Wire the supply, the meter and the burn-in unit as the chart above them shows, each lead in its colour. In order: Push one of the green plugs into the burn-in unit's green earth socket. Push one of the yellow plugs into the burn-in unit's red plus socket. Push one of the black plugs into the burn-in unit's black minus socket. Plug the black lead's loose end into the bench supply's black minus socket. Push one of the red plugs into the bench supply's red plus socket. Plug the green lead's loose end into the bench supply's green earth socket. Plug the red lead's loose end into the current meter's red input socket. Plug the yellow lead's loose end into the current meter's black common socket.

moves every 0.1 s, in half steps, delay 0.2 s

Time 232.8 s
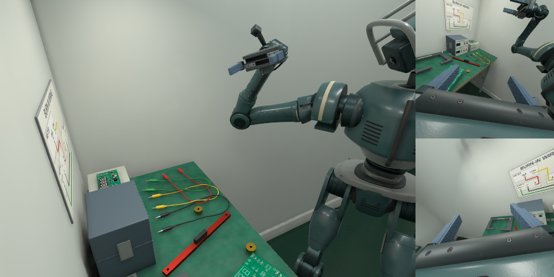C526 R527526414447507415420530552110e534589486 L608572341419521555555496583110e703615326

hold
B503501496
B512504485
B524507469
B535510455
B544513443
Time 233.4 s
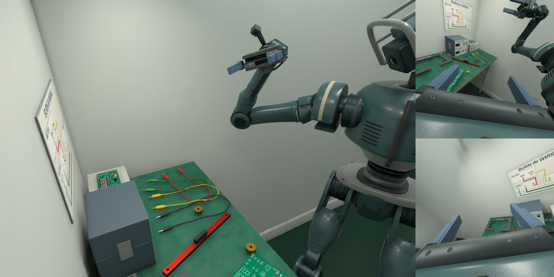C526 R526525416445507417422530555110e534589487 L605572339421521557558497582110e700615323

B551514435
B555515430
B556515428
B554514430
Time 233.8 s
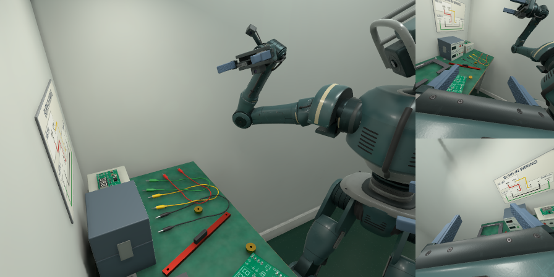C526 R516526420431507428433530567110e537589489 L581572331432521570571496570110e674615300

B550513435
B543512444
B534510455
B524507469
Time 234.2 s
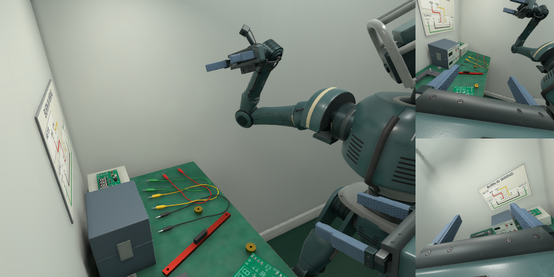C526 R505526428417507445449530581110e541589491 L548573327449521584585496552110e628615274

B512503484
hold
hold
hold
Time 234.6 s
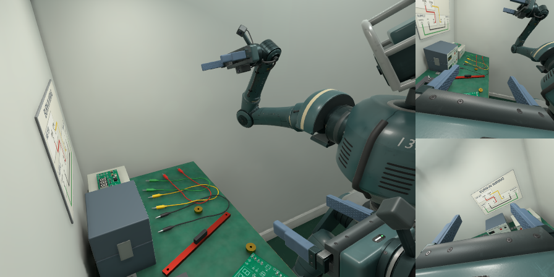C526 R502526431414507450455530584110e542589491 L539573327455521587588496547110e615615270

hold
hold
hold
R500502500500500500460
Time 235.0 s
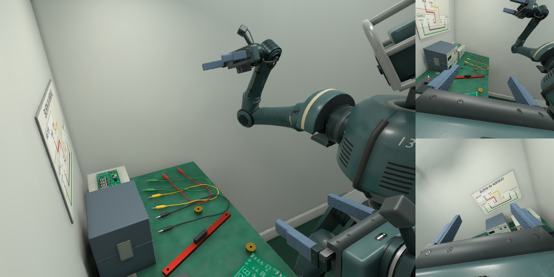C526 R503526431414507450454530584110e542589491 L540572328454521587588496547110e616615270

R492518500503502497460
R482538502505504491460
R468562506508506486460
R456582506512506481460
R451598506515508478460
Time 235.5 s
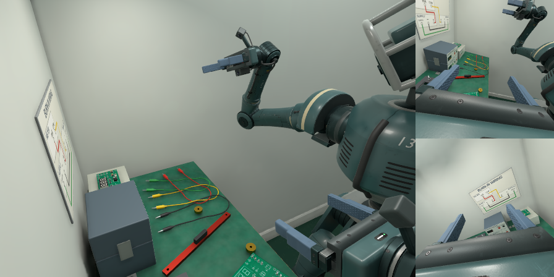C526 R501530431413511452456530585088e542592490 L540572327454521587588496547110e616615270

R449604508516508477460
R449606508516510477465
R449606508516510477500
R449604508516510477500
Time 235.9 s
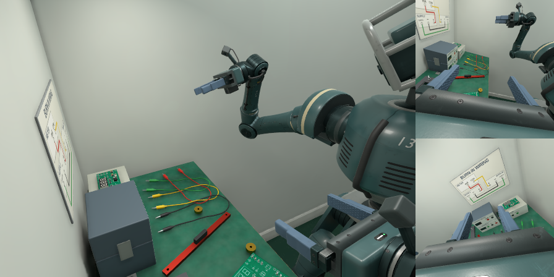C526 R491550433414528458465527590052e545602488 L540572327454521587588496547110e616615270

R449604508516508477500
R449604508515508478500
R452604508515510478500
R452604508516510477500
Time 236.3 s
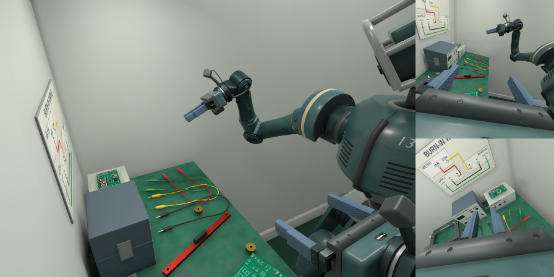C526 R479573434418548469476522595026e549608488 L540572327454521586588496547110e616615270

R451602509516510477500
R451600509515508478500e487502488
R451602506515508478500e481508480
R449602505515508478500e478510474
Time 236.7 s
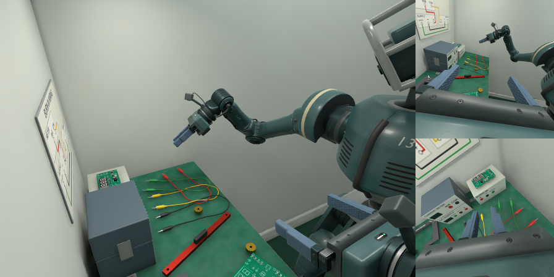C526 R468595436426564481486514598026e550608488 L540572327454521586588496547110e616615270

R449598505513508482500e477512468
R451592503511506485500e477516466
R455582502508506488500e479516464
R463564502505504491500
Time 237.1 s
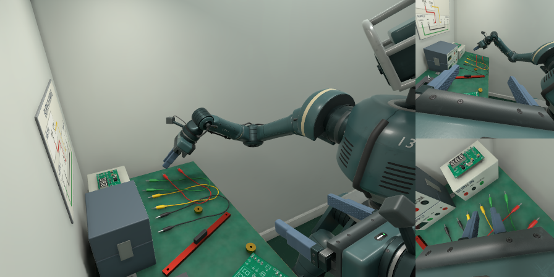C526 R457617438436577492494505600026e546610482 L540572327454521586588496547110e616615270

R476540500504502496500
R489518498
R496504499500500500500
hold
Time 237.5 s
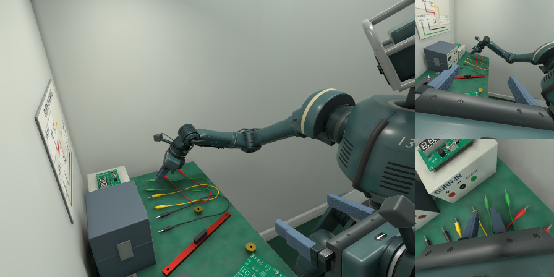C526 R449632438442581498497500600026e542613476 L540572327454521586588496547110e616615270

hold
hold
R489506503
R476516505
R471524505
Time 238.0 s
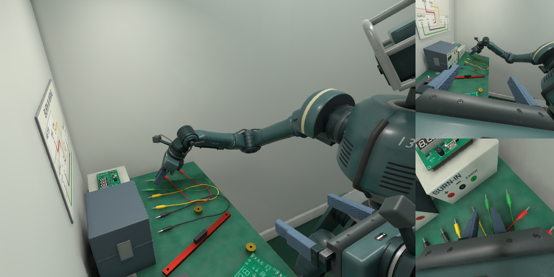C526 R449632438442581498497500600026e542613475 L540572327454521587588496547110e616615270

R471528505
R478530504
R487530502
R494528500
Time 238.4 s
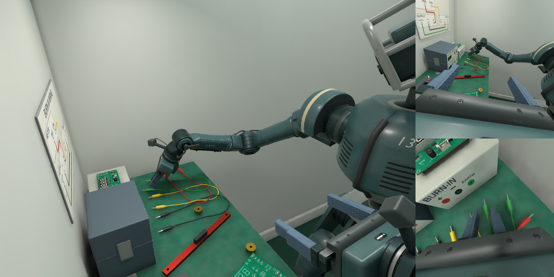C526 R443637439442581498497500600026e540613473 L540572327454521587588496547110e616615270

R497526500
R497516500
R499506501500502500473
R500502500
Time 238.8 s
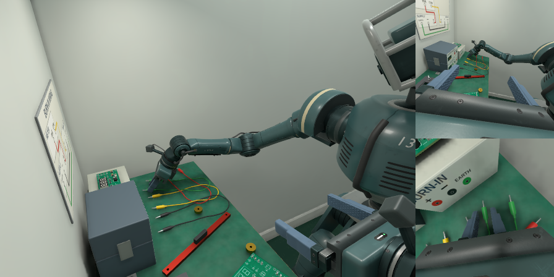C526 R441643439442581498497500600026e540615471 L540572327454521587588496547110e616615270

hold
hold
hold
hold
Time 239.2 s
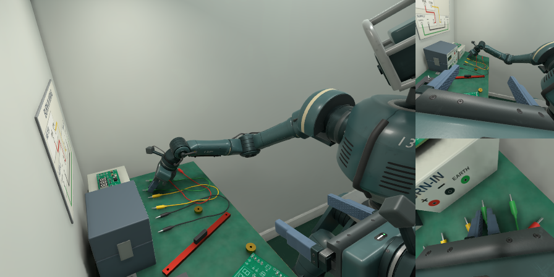C526 R441644439442581499498500600011e540615471 L540572327454521587588496547110e616615270

R497488500500494500500
R496472499500490500500
R494462500499484501500
R493462499499478501500
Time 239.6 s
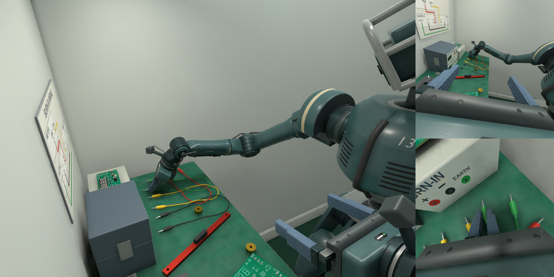C526 R441642439442581497495500600010e539614472 L540572327454521587588496547110e616615270

R492468500500472500500
R490476502500470500500
R489486500500470500500
R489494500500472500500
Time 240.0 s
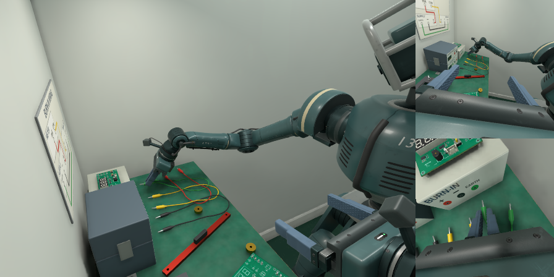C526 R439636439443581488480500598010e538610473 L540572327454521587588496547110e616615270

R490500499500476500500
R487502499500482500500
R483506495500488500500
R481508494500492500500
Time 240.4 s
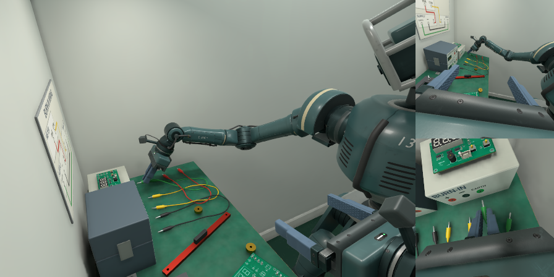C526 R437634439446581477461500592010e536608474 L540572327454521587588496547110e616615270

R488506495
hold
hold
hold
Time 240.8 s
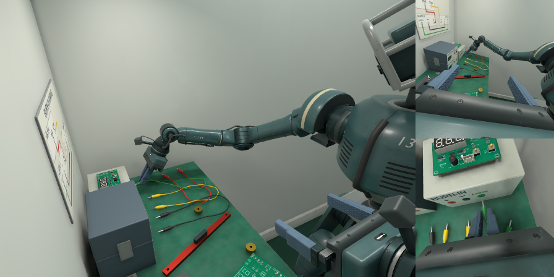C526 R434635438448581473455500589010e534607471 L540572327454521587588496547110e616615270

hold
hold
hold
R493500499
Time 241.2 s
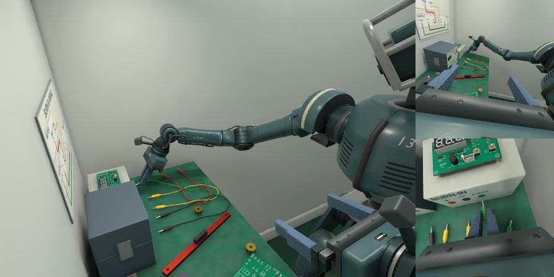C526 R434635438448581473455500589010e534607471 L540572327454521587588496547110e616615270

R487500496
R487500493
R491498495
R493500496
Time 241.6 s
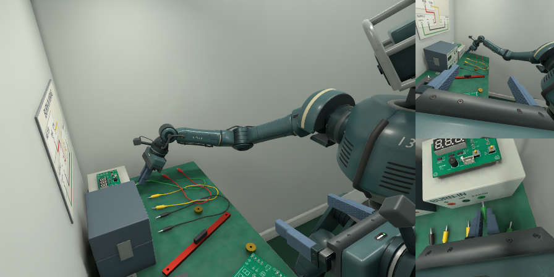C526 R432635438448581473455500589010e533606470 L540572327454521587588496547110e616615270

R493500496
R494500497
hold
hold
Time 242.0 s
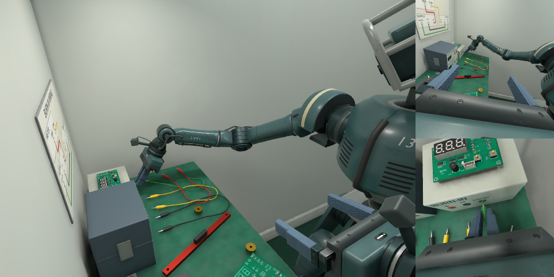C526 R431635437448581473455500589010e531606468 L540572327454521587588496547110e616615270

hold
R496500499
R490500496
R488500495
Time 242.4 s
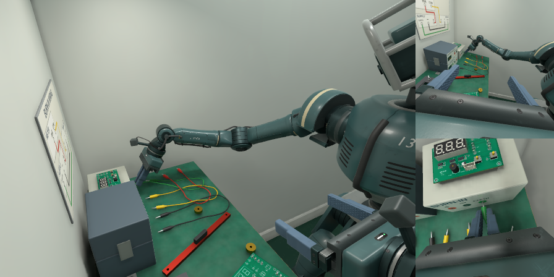C526 R431635437448581473455500589010e531606467 L540572327454521587588496547110e616615270

R487500493
R487498493
R487498493
R483498492
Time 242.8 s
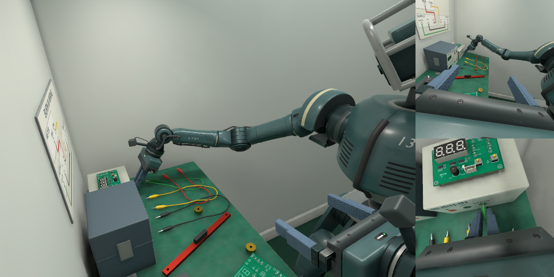C526 R429635436449582473454500589010e530605466 L540572328454521587588496547110e616615270

R481496491
R480494490
R480494490
R481494491
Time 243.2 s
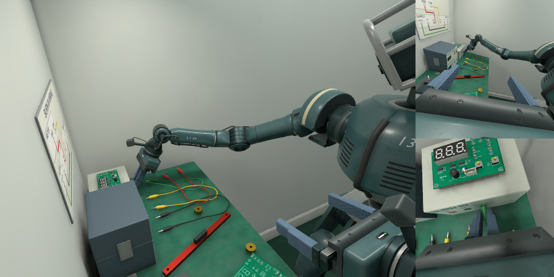C526 R428635436450583474454501589010e528604464 L540572328454521587588496547110e616615270

hold
R483494492
R487494493
R490496496
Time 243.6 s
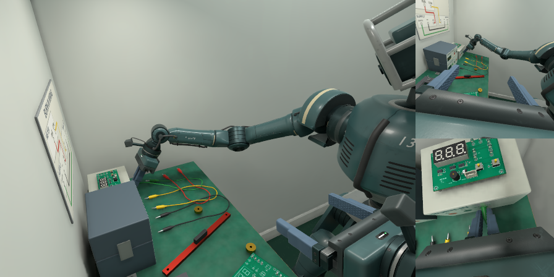C526 R428635435451583474454501589010e527603463 L540572328454521587588496547110e616615270

R494498497
R496498499
R500500500
hold
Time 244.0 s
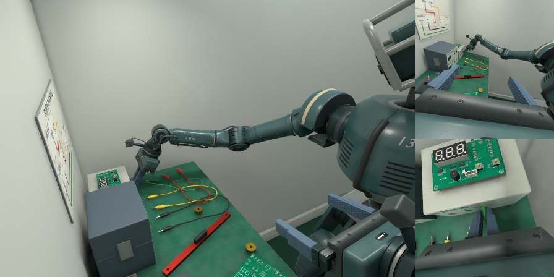C526 R428635435450582474455500589010e528604464 L540572327454521586588496547110e616615270

hold
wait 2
R501500501
hold
hold
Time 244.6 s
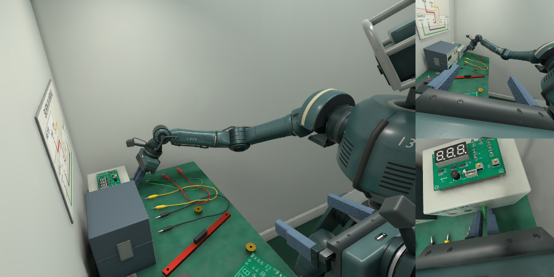C526 R428635435448581473455500589010e529604465 L540572327454521587588496547110e616615270

R500500503500500500513
R499500501
Re500506494
R501498499
R509484502
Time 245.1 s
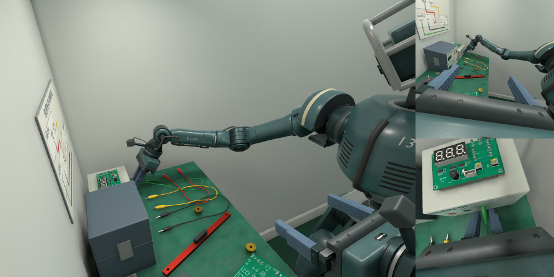C526 R428635436448581473455500589023e529604465 L540572328454521587588496547110e616615270

R517468508500500500504
R544468502500504500500
R571476494500506500500
R587492488501508499500
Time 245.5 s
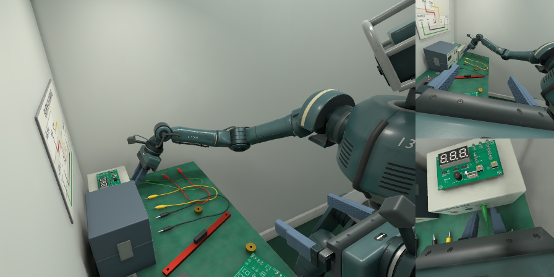C526 R429632436448581473455500589027e530605466 L540572327454521587588496547110e616615270

R588504484500510497500
R570510483500508497500e541516532
R548508490e528512517
R524504495499502499500
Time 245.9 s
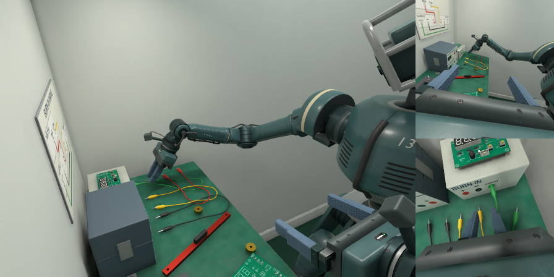C526 R446629434447581477460500592027e540608478 L540572327454521587588496547110e616615270

hold
hold
hold
hold
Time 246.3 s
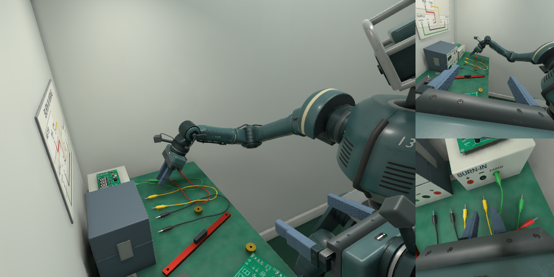C526 R453630432447582478462500593027e543610480 L540572327454521587588496547110e616615270

R490512496
R478522491
R473532488501502501500
R473536488
R480538490
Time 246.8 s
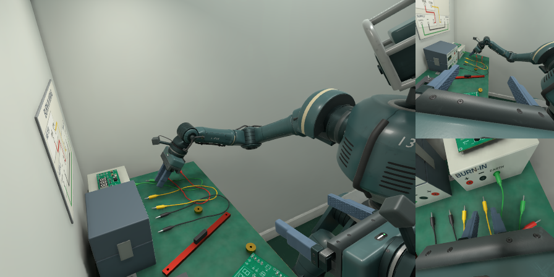C526 R450633431447582478462501593027e542611477 L540572327454521587588496547110e616615270

R487534493500500500500
R494530497
R496526499
R497518500
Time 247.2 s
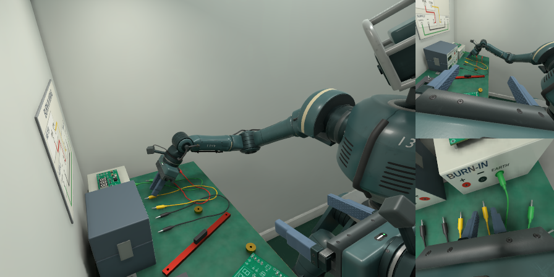C526 R446640429447582479463500593027e541613474 L540572327454521587588496547110e616615270

R500508500500500500473
hold
R500500500
hold
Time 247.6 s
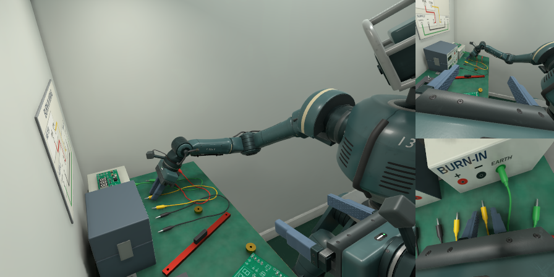C526 R445644429447582479463500593025e541614473 L540572327454521587588496547110e616615270

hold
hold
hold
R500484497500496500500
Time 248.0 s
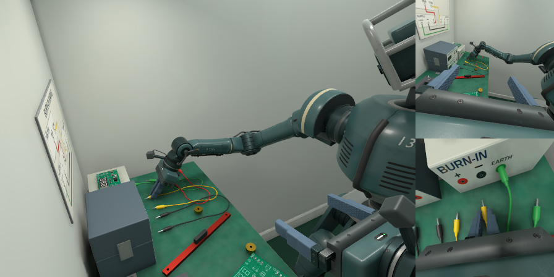C526 R445644429447582479463500593010e541614473 L540572327454521587588496547110e616615270

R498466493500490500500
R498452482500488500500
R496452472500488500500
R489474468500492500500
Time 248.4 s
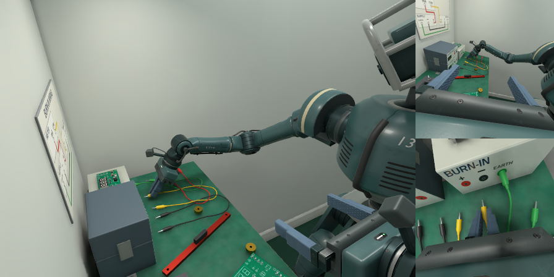C526 R445641429447582477460500592010e540613474 L540572327454521587588496547110e616615270

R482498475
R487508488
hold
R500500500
